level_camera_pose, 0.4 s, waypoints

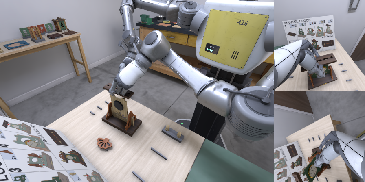R -112 401 610, -27 15 -95, -34 91 23, 12, tips 16 31 122, 18 71 124, 6 47 80, -11 43 71. L -88 344 448, -42 88 24, 50 0 86, 19, tips 16 -26 122, 17 -74 123, 7 -48 67, -11 -46 60. Base. Camera 539, -1 61 79, 100 2 0
R472600402473515405466591523012t500500500i500500500m500500500r500500500 L478586362458588524550500586019t500500500i500500500m500500500r500500500 B500500500

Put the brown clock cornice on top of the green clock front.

R472600403473514405466591523011t500501500i500499500 L477589361458587524550500586004t500492499i501508498r500501501
